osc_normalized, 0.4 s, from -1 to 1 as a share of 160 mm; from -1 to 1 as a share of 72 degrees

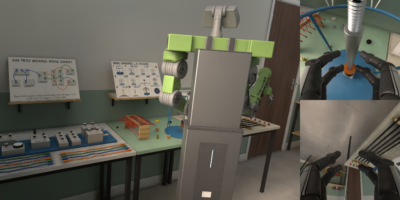R 429 -519 303, 35 -31 -88, 53 84 -9, 39, tips 18 -28 147, 18 27 146, -18 27 146, -18 -27 146. L 519 47 184, 44 59 -68, 80 -60 0, 42, tips 19 29 146, 18 -29 146, -18 -20 143, -18 20 143. Base. Camera -1236 337 639, 98 -1 -22, 0 -100 7

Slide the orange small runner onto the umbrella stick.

[0.000, 0.000, 0.000, 0.000, 0.000, 0.000, 0.37, 0.000, 0.000, 0.000, 0.000, 0.000, 0.000, 0.000, 0.000, 0.000, 0.000, 0.000, 0.000, -0.006, -0.002, 0.018, 0.000, 0.000, 0.000, 0.33, 0.000, 0.000, 0.000, 0.000, 0.000, 0.000, 0.000, -0.041, 0.021, 0.000, 0.044, 0.023, 0.000, 0.000, 0.000]
